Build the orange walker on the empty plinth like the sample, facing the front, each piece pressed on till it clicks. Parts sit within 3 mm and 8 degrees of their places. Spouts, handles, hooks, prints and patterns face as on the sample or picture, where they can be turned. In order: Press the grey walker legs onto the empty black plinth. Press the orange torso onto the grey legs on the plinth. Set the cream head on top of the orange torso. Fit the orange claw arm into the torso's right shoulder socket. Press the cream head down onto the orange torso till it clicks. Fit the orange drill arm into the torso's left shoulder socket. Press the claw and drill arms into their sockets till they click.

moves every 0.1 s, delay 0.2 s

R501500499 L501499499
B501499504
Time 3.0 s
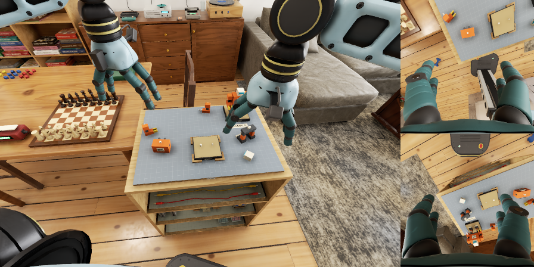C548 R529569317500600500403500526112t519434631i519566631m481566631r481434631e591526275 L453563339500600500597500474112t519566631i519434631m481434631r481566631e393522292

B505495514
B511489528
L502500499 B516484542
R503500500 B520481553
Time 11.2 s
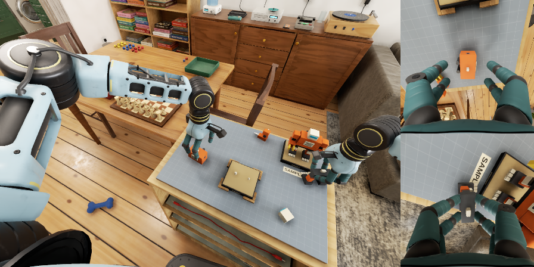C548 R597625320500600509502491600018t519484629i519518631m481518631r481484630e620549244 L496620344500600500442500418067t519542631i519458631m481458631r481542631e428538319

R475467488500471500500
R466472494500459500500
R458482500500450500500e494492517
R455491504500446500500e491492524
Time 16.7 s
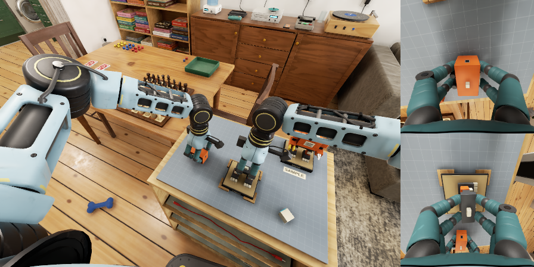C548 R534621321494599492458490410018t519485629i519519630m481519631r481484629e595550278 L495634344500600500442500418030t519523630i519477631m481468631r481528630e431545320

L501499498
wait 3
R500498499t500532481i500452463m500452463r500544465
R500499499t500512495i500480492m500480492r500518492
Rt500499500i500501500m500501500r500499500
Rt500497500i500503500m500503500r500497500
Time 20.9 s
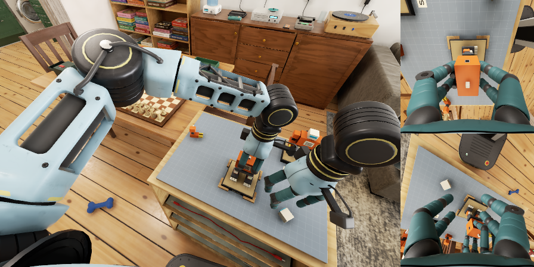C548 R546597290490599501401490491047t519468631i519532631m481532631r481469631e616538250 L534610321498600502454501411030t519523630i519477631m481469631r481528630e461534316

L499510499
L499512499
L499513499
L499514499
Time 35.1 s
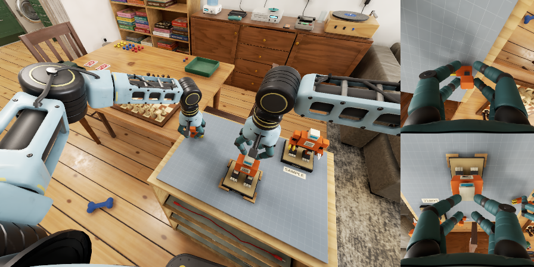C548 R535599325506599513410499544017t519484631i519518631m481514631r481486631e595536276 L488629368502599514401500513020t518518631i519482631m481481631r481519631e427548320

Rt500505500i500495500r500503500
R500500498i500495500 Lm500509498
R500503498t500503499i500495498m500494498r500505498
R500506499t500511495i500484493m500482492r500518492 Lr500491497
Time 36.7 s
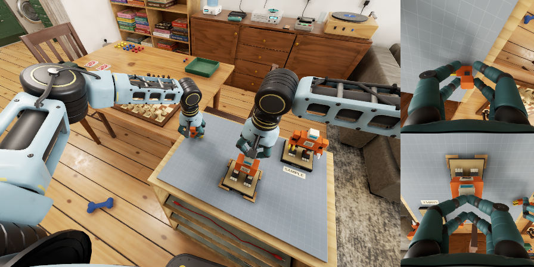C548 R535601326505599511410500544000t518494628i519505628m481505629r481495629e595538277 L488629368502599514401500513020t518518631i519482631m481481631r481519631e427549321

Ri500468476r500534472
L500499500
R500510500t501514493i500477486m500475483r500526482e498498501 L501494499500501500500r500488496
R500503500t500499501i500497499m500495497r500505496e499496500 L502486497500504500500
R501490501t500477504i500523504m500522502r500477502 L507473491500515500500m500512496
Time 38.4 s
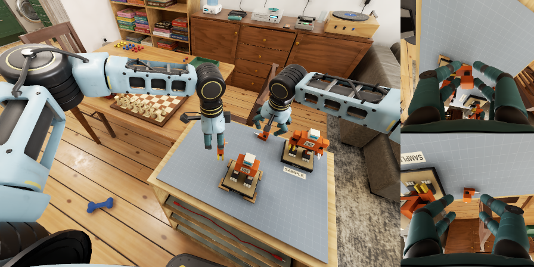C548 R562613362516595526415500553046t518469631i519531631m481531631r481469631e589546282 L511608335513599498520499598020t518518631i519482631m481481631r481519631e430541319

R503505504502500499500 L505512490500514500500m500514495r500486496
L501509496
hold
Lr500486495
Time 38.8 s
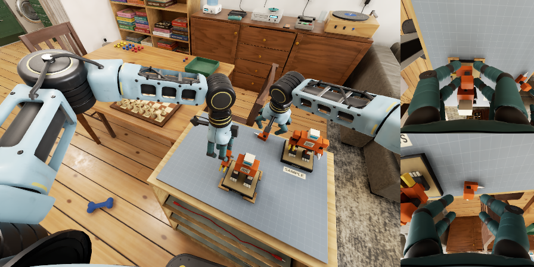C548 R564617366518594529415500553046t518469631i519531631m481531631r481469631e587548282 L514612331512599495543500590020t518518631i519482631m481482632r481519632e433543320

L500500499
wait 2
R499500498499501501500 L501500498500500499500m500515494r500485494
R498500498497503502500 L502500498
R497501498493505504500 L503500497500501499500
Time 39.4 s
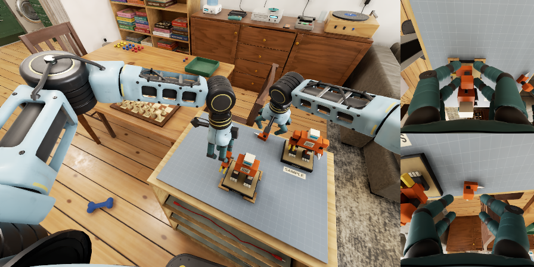C548 R564617366518594529415500553046t518469631i519531631m481531631r481469631e588548282 L514612330512599495543500590020t518518631i519482631m481482632r481519632e433543320

R496504497490507506500 L504500497500502499500
R495513497490508508500 L505500496
R496522497491507507500t500506500i500494500m500494500r500506500 L505500496m500515494r500485494
R497527497494505505500t500512500i500488500m500488500r500512500 L506499496
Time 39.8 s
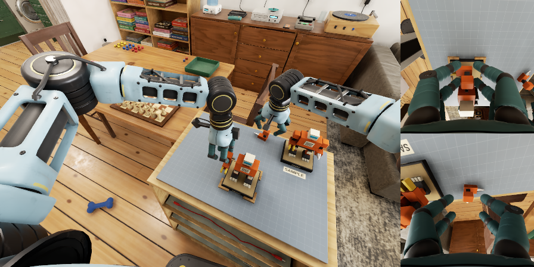C548 R563618365514597519419500559046t518469631i519531631m481531631r481469631e583551285 L515613330513599494544499590020t518518631i519482631m481482631r481518631e434544320

R498526498497503503500t500512500i500488500m500488500r500512500 L507499496
R499520498t500505499i500492499m500492499r500509498 L506499496
R500512498t500520492i500470487m500470487r500530486 L505499496r500485494
R501505498500500500500t500507498i500490497m500490497r500511497 Lm500516493
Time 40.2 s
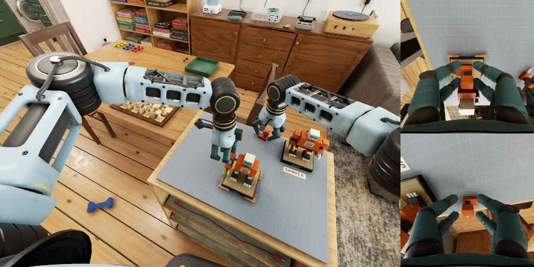C548 R562626364509599511423500563027t518478631i519522631m481522631r481478631e579556286 L517613329513599494544499590020t518518631i519482631m481481631r481518631e435544320

Rt500519492i500473486m500469484r500531484
Rt500492504i500513505m500499501r500500501 L500500499
Rt500491504i500514506r500500501 Lm500516494
Ri500514506 Lm500517494
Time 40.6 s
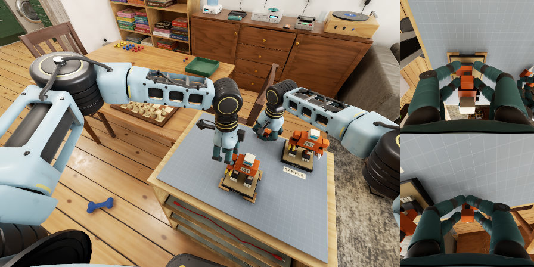C548 R562629365509599511423500564000t518492627i519503625m481518630r481482630e579558287 L518613328514599494544499590020t518518631i519482631m481481631r481518631e437544321

R500501499m500497501r500501501 Lr500484494
Rm500496500
Rr500503500
Rm500496499
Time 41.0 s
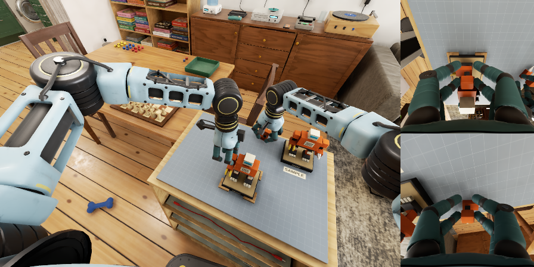C548 R562630365509599511423500564018t518483631i519517631m481520632r481480631e579558286 L518613328514599494544499590020t518518631i519482631m481481631r481518631e436544321

R500499498m500496499 Lt500507500i500494500m500511495r500491495
R500493497500499500500m500495499r500504499 Lt500515500i500485500m500501497r500501497
R499486493500496500500m500495498e507488498 Li500486500m500498497r500504497
R497472483500485500500e523479492 Lm500496498r500506498
R496460471500473500500m500495498r500505499 Lm500494499r500507500
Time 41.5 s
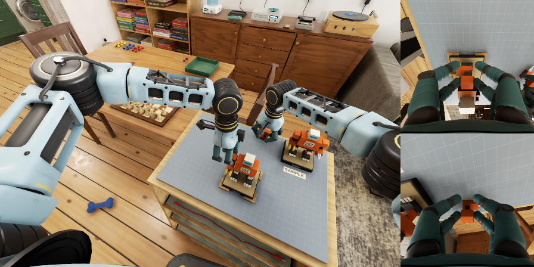C548 R562629364509599511423500563019t518482631i519517631m481519632r481480632e579558286 L518613328514599494544499590031t518524631i519477631m481481630r481519630e436544321

R493452457500460500500m500495498r500505498 Lm500492501r500510502
R492448448499451500500r500506498 Lm500491502r500509502
R490447443499446500500m500494498e542474464 L498499499m500492502r500506502
R490446443499445500500r500506498 L496499501
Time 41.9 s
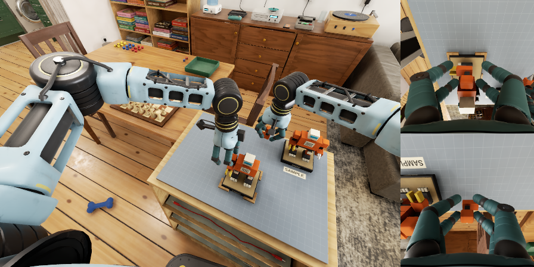C548 R560615354505599514405500531019t518482631i519517631m481519631r481480632e595546277 L518613328514599494544499590049t518533631i519467631m481474629r481528629e436544321

R489447443499444500500 L492500503m500497501r500502501
R489447443498444500500r500507498 L488500505t500495500i500505500m500504500r500495500
R489448443498444500500m500493498e519487471 L487500505500499501500m500505500r500495500
R490451445498446500500r500507497e514487475 L488500505t500495500i500505500m500505500
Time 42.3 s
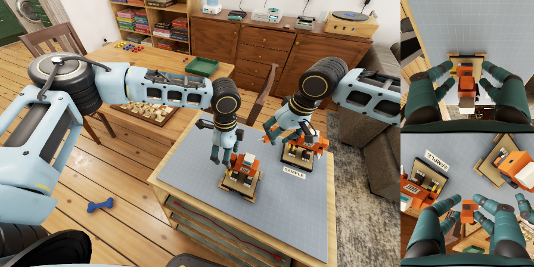C548 R557598336496599515404501473019t518482631i519517631m481519631r481481632e605540267 L517613329514599494544499590049t518533631i519467631m481468631r481532631e435544321

R492467454499455500500 L492500503t500495500i500505500m500504500r500495500
R494486465499465500500r500508497 Lt500495500i500505500m500504500r500495500
R496511479499479500500m500492498 Lt500495500i500505500m500504500r500495500
R497530490 Lt500495500i500505500m500504500r500495500
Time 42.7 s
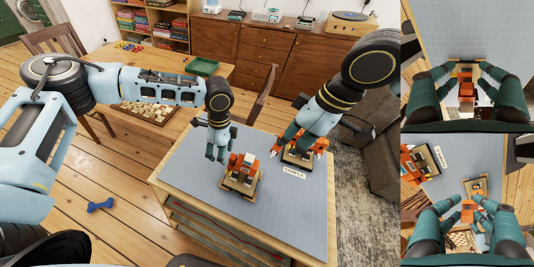C548 R553581315489599509444501417019t518482631i519517631m481519631r481481631e613537256 L513613331513599494544500590037t518526631i519473631m481473631r481527631e432544321

R498541497499497500500 Lt500495500i500505500m500504500r500495500
R499545499m500492497r500508498e502515502 Lt500495500i500505500m500504500r500495500
R500546499m500491497r500509498e501514502 Lt500495500i500505500m500504500r500495500
R500545498 Lt500495500i500505500m500504500r500496500
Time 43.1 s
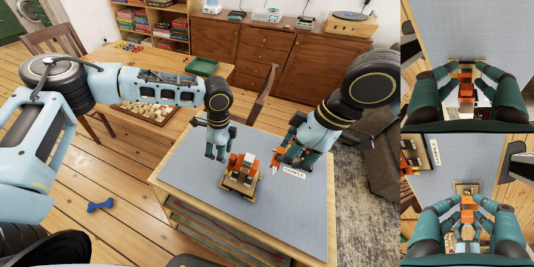C548 R552589312488599506456500410019t518482631i519517631m481519632r481481631e614541256 L513613331513599494544500590027t518521631i519478631m481477631r481522631e432544321

R500541498 Lt500495500i500505500m500504500r500496500
R499536498 Lt500495500i500505500m500504500r500496500
R499525499m500491497r500510497 Lt500495500i500505500m500499500r500496500
R499514499 Li500505500r500496500
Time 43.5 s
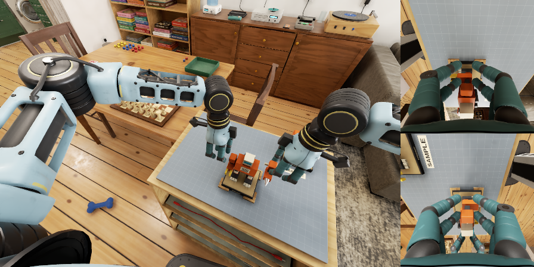C548 R552606312488599506456500410019t518482631i519517631m481519631r481481631e614546256 L513613331513599494544499590015t518515631i519484631m481481631r481517631e432544320

Li500504500r500496500
Rm500490497 Lt500495498i500507497m500508498r500493497
Rr500511497 Lt500482490i500526484m500530486r500474485
Lt500500501i500500501m500503501r500499501
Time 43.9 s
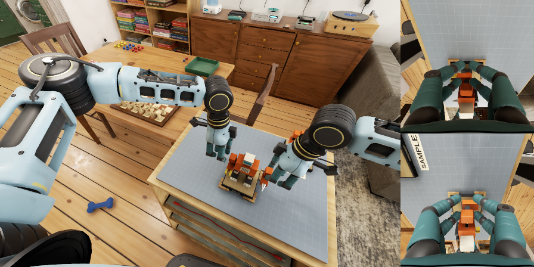C548 R552613312488599506456500410019t518482631i519517631m481519631r481481631e614549256 L513613331513599494544500590004t518510631i519490631m481481631r481512631e432544320

Lt500504502m500499502
Rr500511496 Lm500498503
R499500500 Li500498501m500501502
R498500501501499500500m500489496 Lm500502501
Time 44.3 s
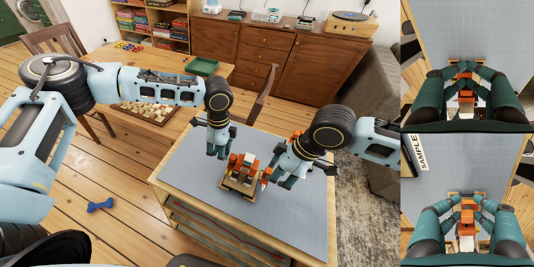C548 R552613312488599506456500410019t518482631i519517631m481519631r481481632e614549256 L513613331513599494544500590000t518508631i519492630m481489630r481506629e432544320

R496499502r500511496
R495499503501499499500
R494499503
R494499503m500488496r500512496
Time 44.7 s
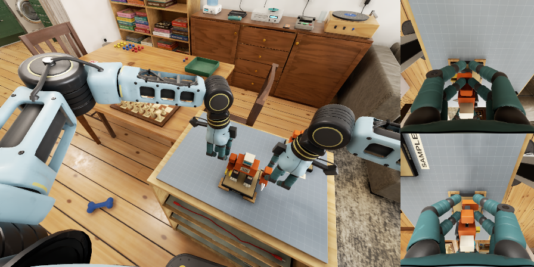C548 R552613312487599506457500410019t518482631i519517631m481519631r481481631e614549257 L513613331513599494544500590003t518510631i519490631m481490631r481509631e432544320

R493499502500499500500
R493499502
R493500502
R495500501
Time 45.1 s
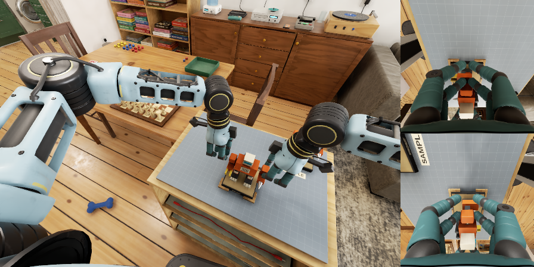C548 R549613314488599506458501409019t518482631i519517631m481519631r481481631e612548260 L513613331513599494544500590003t518510631i519490631m481491631r481509631e432544320

Rm500487496
hold
R499499499
Rr500513495
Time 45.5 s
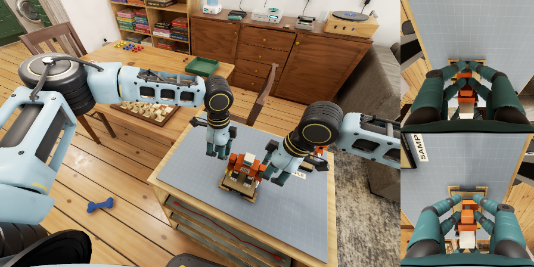C548 R548613314488599506458501409019t518482631i519517631m481519631r481481631e612549261 L513613331513599494544500590003t518510631i519490631m481491631r481509631e432544320

hold
Rm500487495
Rm500486495
hold
R498499500
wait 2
Rt500494500i500506500m500492496r500508496
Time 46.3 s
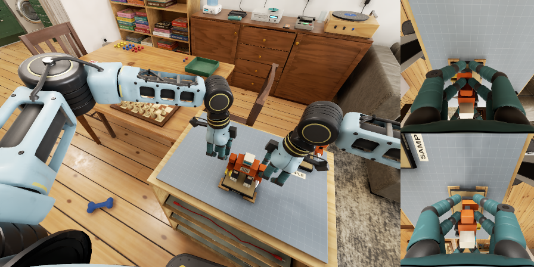C548 R548613314488599506458501409019t518482631i519517631m481519631r481482631e611549261 L513613331513599494544500590003t518510631i519490631m481491631r481509631e432544320

Rt500487500i500513500m500500497r500499497
Rm500503497r500496497
R499499499m500504498r500495498
Rm500506500r500494500
Rm500508502r500492502
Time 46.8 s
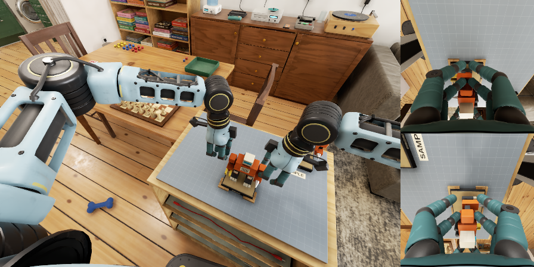C548 R547613315488599506458501409038t518472631i519527631m481520630r481480629e611549261 L513613331513599494544500590003t518510631i519490631m481491631r481509631e432544320

R501500498m500508502r500493502
R503500497500501500500
R507500495r500497501
R511499494t500505500i500495500m500496501r500504501
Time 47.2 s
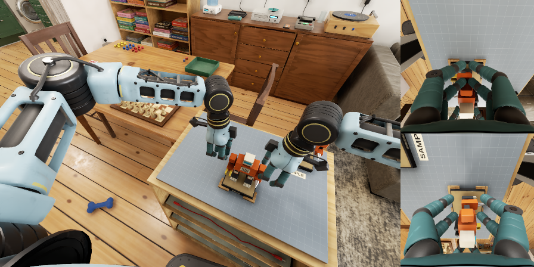C548 R548613314488599507458501409045t518469631i519530631m481527630r481472630e611549261 L513613331513599494544500590003t518510631i519490631m481491631r481509631e432544320

R512499493
R511499494499501501500t500505500i500495500
R507500496t500505500i500494500m500495500r500505500
R503500498500500500500t500505500i500494500m500494500r500505500
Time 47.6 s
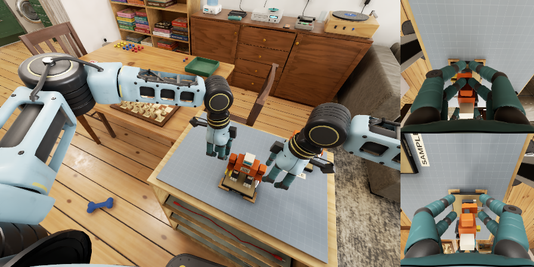C548 R551613313488599507457501410039t518473631i519528631m481527631r481473631e614549258 L513613331513599494544500590003t518510631i519490631m481491631r481509631e432544320

Rt500505500i500494500m500494500r500505500
Rt500505500i500494500m500494500r500505500
Rt500505500i500494500m500494500r500505500
Rt500505500i500494500m500494500r500505500
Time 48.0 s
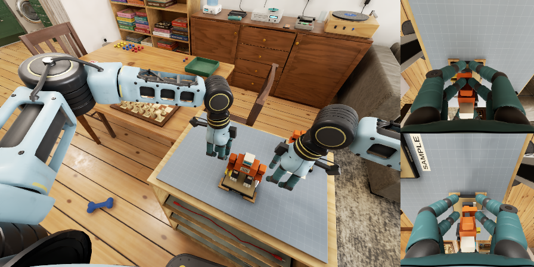C548 R553613312487599506457500410027t518478631i519521631m481522631r481478631e615549256 L513613331513599494544500590003t518510631i519490631m481491631r481509631e432544320

Rt500505500i500494500m500494500r500505500
Rt500505500i500494500m500494500r500505500
Rt500505500i500495500m500495500r500505500
Rt500505500r500505500
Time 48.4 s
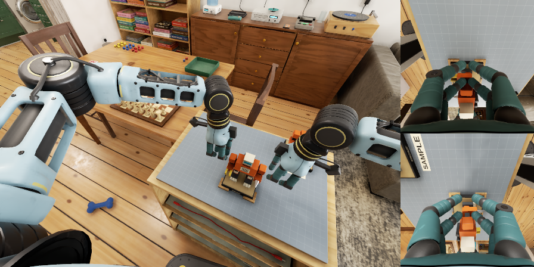C548 R553613312488599506457500410014t518484631i519515631m481515631r481484631e615549256 L513613331513599494544500590003t518510631i519490631m481491631r481509631e432544320

Rt500505498i500492497m500492497r500508497
Rt500515493i500477488m500477488r500523489
Rt501500500i500501500m500500501r500501500
Rt500498502i500504502m500504502
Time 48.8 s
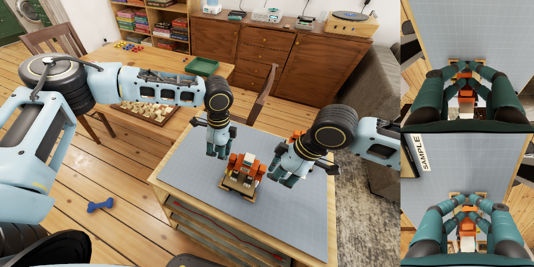C548 R553613312488599506457500410003t518490631i519509631m481510631r481489631e615549256 L513613331513599494544500590003t518510631i519490631m481491631r481509631e432544320

Ri500505502 L500499499499500500500
R498500499
R496500500 L502500498
R495499501 L504500497
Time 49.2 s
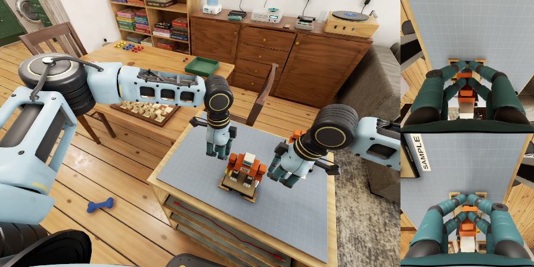C548 R553613312488599506457500410002t518491631i519509631m481509631r481491631e615549256 L513613331513599494544500590003t518510631i519490631m481491631r481509631e432544321

R493499502 L505500496
R493499502e495497508 L506499495
R492500502e495497508 L507499495
R491500503 L508499495
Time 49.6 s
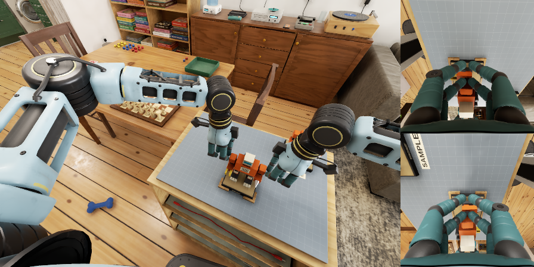C548 R552613313488599506457500410002t518491631i519509631m481509631r481491631e614549257 L514613330513599493544500590003t518510631i519490631m481491631r481509631e433544321

R490499503500500501500m500501500 L509499494
R490499503 L509499494500500499500
Lr500501500
Rr500499501
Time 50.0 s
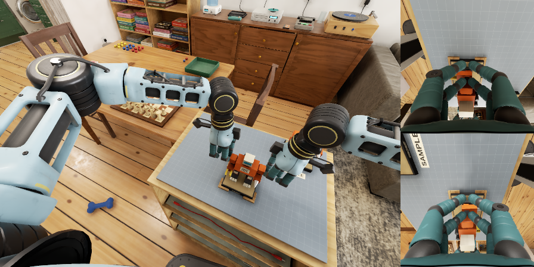C548 R551613313489599505457500410002t518491631i519509631m481509631r481491631e613549259 L515613330511599494543501590003t518510631i519490631m481491631r481509631e435545321

hold
Lr500501500
Rm500502500 Lm500499500
Rm500502501
Rr500499502
L508499494
R493499501r500498502 L505499495
R497499499t500494500i500506500m500508501r500492501 L502499497t500506500i500494500m500493501r500508500
R504498496t500482500i500517500m500522500r500477501 L494498501t500518500i500482500m500479500r500522500
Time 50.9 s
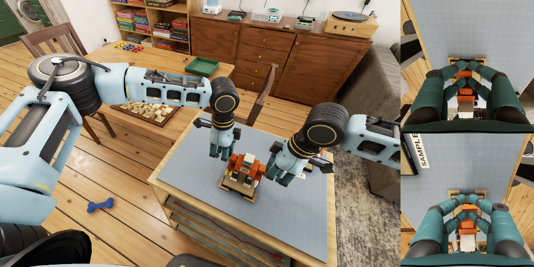C548 R551613313489599505457500410002t518491631i519509631m481509631r481492631e613549259 L515613330511599494543501590003t518510631i519490631m481490631r481509631e435545321

R513495492t500471499i500528500m500538498r500461498 L485494505t500529500i500471500m500462499r500539498e486497498
R522486488t500465500i500536500m500552494r500447494 L477485510t500536500i500463500m500447495r500550496e479493496
R526475486t500462500i500540500m500541498r500459497 L473475512t500538499i500460499m500457497r500541498e475489494
R527464486t500471499i500533499m500526499r500474499 L472464512t500529499i500468499m500473499r500526500e476487493
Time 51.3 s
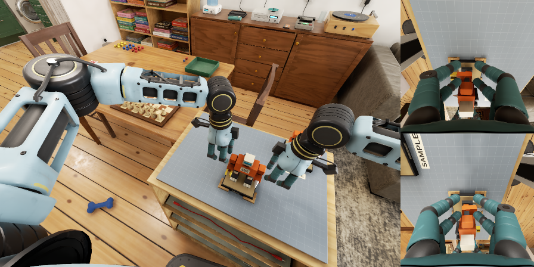C548 R554612311487599506457500410042t518469632i519528632m481533631r481467632e616549254 L512612331512599494543500590043t518531632i519471632m481467631r481533631e430543320

R525458486t500482499m500511502 L474458511m500490501e478485492
R522458488r500497502 L477458510m500498502r500503502
R518463490m500500501r500500501 L480463508r500500501
R512474493 L486475506
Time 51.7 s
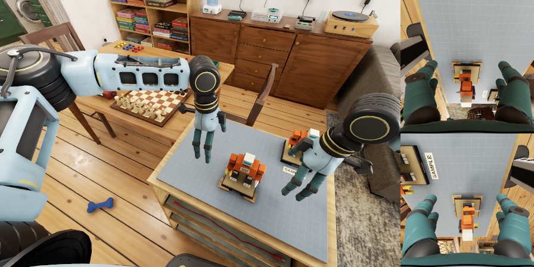C548 R562601307487599506457500410110t518436631i519562632m481566630r481434630e619546246 L504601335513599494543500590111t518564631i519437632m481433630r481566630e423539318

R507485496 L492486503
hold
L499498500
hold
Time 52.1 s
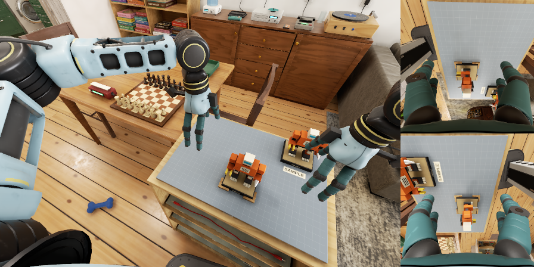C548 R568590305487599506457500410112t518434631i519566631m481566631r481434631e621544241 L498590338513599494543500590112t518566631i519434631m481434631r481566631e419536316

R499499499
hold
hold
hold
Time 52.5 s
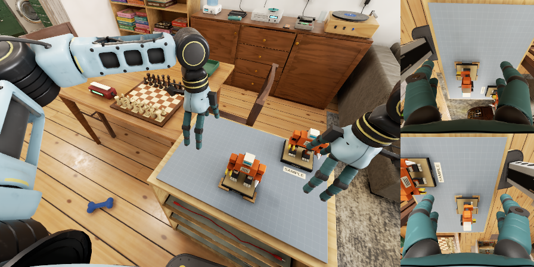C548 R568590305487599506457500410112t518434631i519566631m481566631r481434631e620544241 L498590338512599494543500590112t518566631i519434631m481434631r481566631e419536316

hold
L499500499
hold
hold
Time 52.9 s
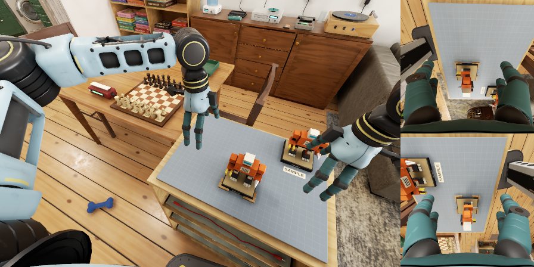C548 R568590305487599506457500410112t518434631i519566631m481566631r481434631e620544241 L498590338512599494543500590112t518566631i519434631m481434631r481566631e419536316

hold
hold
hold
hold
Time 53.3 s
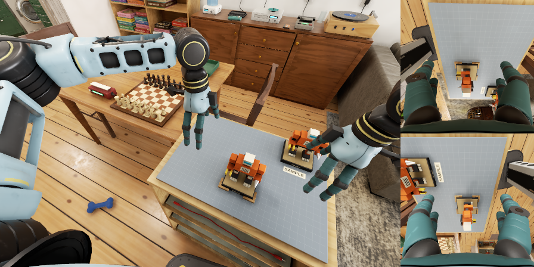C548 R568590305487599506457500410112t518434631i519566631m481566631r481434631e620544241 L498590338512599494543500590112t518566631i519434631m481434631r481566631e419536316

done
